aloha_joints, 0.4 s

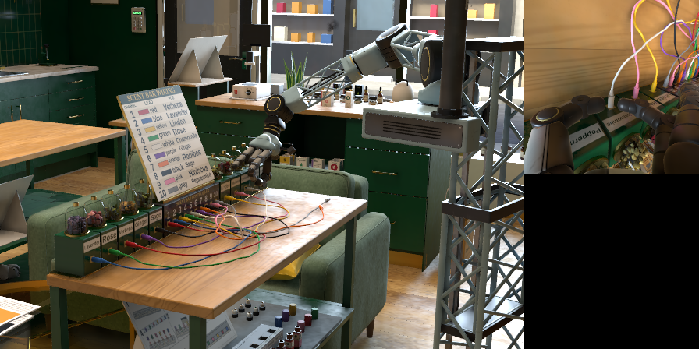R joints 45 85 57 80 -39 54 -99, 776 -21 941, -10 53 -84, -25 80 54, 18, tips 0 -22 158, 30 116 164, 0 20 160, -30 120 162. Torso joints 750. Base. Camera -1014 1937 1569, 65 -73 -22, -74 -67 2
[0.793, 1.492, 0.996, 1.395, -0.680, 0.937, -1.722, 0.12, 0.000, -0.022, 0.158, 0.030, 0.116, 0.164, 0.000, 0.020, 0.160, -0.030, 0.120, 0.162, 0.750, 0.000, 0.000, 0.000]

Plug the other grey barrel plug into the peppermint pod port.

[0.816, 1.472, 0.998, 1.421, -0.674, 0.945, -1.725, 0.11, 0.000, -0.022, 0.158, 0.030, 0.124, 0.157, 0.000, 0.019, 0.160, -0.030, 0.125, 0.157, 0.751, 0.000, 0.000, 0.000]
